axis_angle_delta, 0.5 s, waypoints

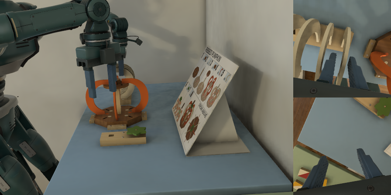R 440 -377 229, 0 0 -100, 70 71 0, 58. L 448 216 145, -4 0 -100, 1 -100 0, 24. Base. Camera 558 -1209 455, 0 96 -29, 100 -1 -6

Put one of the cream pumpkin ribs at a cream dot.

right position: 0.0 0.0 0.0
left position: 0.0 -0.2 -0.3; rotation: -0.11 -0.69 0.72 0.2; gripper: 0.0
base: 0.0 0.0 0.0
